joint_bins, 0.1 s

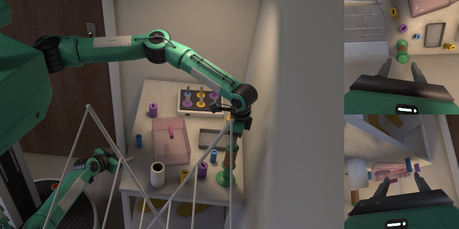R joints 61 14 -100 108 -157 27 -140, 401 223 91, 12 87 -47, -99 14 1, 70. L joints 99 32 -108 46 105 -86 24, 786 392 259, 0 0 -100, -21 98 0, 56. Torso joints 659. Base. Camera 1033 -545 1334, -33 61 -72, 86 51 3

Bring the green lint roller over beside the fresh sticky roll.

128 128 128 128 128 128 128 162 127 128 128 128 128 129 128 131 128 128 128 128
